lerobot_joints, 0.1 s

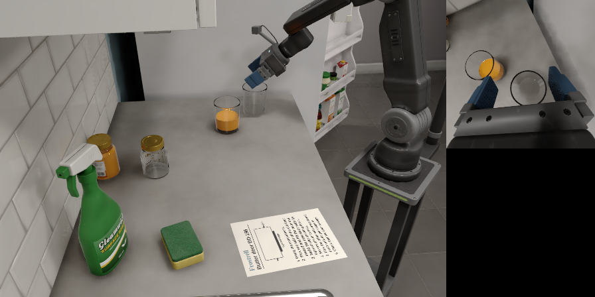R joints 8 13 110 65 33 90, 468 7 135, 63 41 -66, 55 -84 0, 94. Camera -227 907 636, 56 -61 -56, -75 -67 -2
{"j1.pos": 7.7, "j2.pos": 13.2, "j3.pos": 110.3, "j4.pos": 64.9, "j5.pos": 33.2, "j6.pos": 89.9, "grip.pos": 100}

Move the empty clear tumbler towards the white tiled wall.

{"j1.pos": 7.9, "j2.pos": 13.6, "j3.pos": 110.2, "j4.pos": 65.3, "j5.pos": 33.2, "j6.pos": 89.3, "grip.pos": 100}
